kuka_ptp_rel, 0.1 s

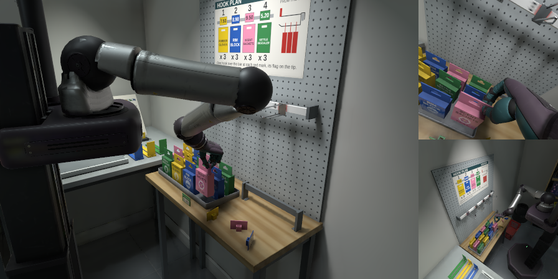R joints 24 99 54 116 13 -60 -63, 432 255 177, 5 23 -97, 97 23 10, 0, tips 16 40 124, 24 52 125, 8 52 125, -10 41 57, -21 40 52. Torso joints 913. Base. Camera 84 -668 606, 34 89 -31, 93 -35 0

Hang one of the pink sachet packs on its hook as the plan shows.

PTP_REL {A1 1.53, A2 -2.85, A3 1.81, A4 1.97, A5 2.93, A6 0.59, A7 -1.11}
